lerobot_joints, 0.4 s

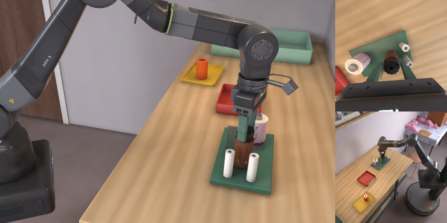R joints 14 50 53 0 77 -146, 664 -223 903, 0 0 -100, -74 -67 0, 55. Torso joints 362. Base. Camera 253 -861 1372, 26 83 -49, 95 -30 0
{"j1.pos": 14.4, "j2.pos": 50.2, "j3.pos": 52.6, "j4.pos": 0.0, "j5.pos": 77.1, "j6.pos": -146.3, "grip.pos": 50, "t1.pos": 361.5, "forward.pos": 0.0, "left.pos": 0.0, "turn_left.pos": 0.0}

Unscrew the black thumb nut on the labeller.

{"j1.pos": 14.5, "j2.pos": 50.2, "j3.pos": 52.4, "j4.pos": 0.0, "j5.pos": 77.3, "j6.pos": -90.8, "grip.pos": 50, "t1.pos": 361.5, "forward.pos": 0.0, "left.pos": 0.1, "turn_left.pos": 0.0}
